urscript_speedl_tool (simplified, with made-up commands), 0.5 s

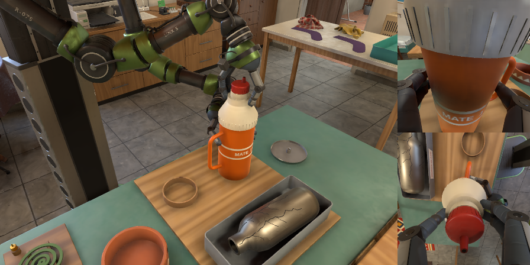R 108 374 678, 0 100 0, -75 0 66, 57, tips 0 -37 145, 12 37 146, -12 37 146. L 104 517 682, 33 19 -92, -94 0 -34, 96, tips 0 55 145, 12 -58 146, -12 -58 146. Base. Camera 1520, -1 59 81, 100 1 0

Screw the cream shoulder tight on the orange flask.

right: speedl(in_tool([0.003, 0.001, 0.001, 0.01, 0.01, 1.53]), a=5)
right: rq_move(167)
right: set_thumb([0.000, -0.022, 0.004])
right: set_index([0.000, 0.017, 0.004])
right: set_middle([0.000, 0.017, 0.004])
left: speedl(in_tool([0.001, 0.003, 0.000, 1.21, -0.01, -0.23]), a=5)
left: rq_move(91)
left: set_thumb([0.000, 0.000, 0.000])
left: set_index([0.000, 0.000, 0.000])
left: set_middle([0.000, 0.000, 0.000])
set_base([0.000, 0.000, 0.000])
